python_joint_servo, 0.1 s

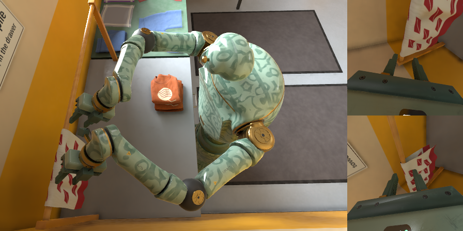R joints 122 3 -84 68 92 -101 17, 657 -2 1276, 79 0 -61, -60 18 -78, 40. L joints 109 24 -68 75 79 -106 -20, 715 178 1272, 80 18 -58, -60 18 -78, 40. Torso joints 312. Base. Camera 424 342 1896, -11 -40 -91, -96 30 -1
right.servo_j([2.130, 0.049, -1.467, 1.191, 1.613, -1.765, 0.291])
right.gripper.move(0.040)
left.servo_j([1.894, 0.427, -1.180, 1.303, 1.371, -1.854, -0.349])
left.gripper.move(0.040)
torso.move(0.312)
base.move(0.000, 0.000, 0.000)

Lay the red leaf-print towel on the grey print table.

right.servo_j([2.129, 0.048, -1.467, 1.188, 1.612, -1.763, 0.289])
left.servo_j([1.894, 0.426, -1.180, 1.300, 1.369, -1.851, -0.351])
base.move(0.004, 0.000, 0.002)
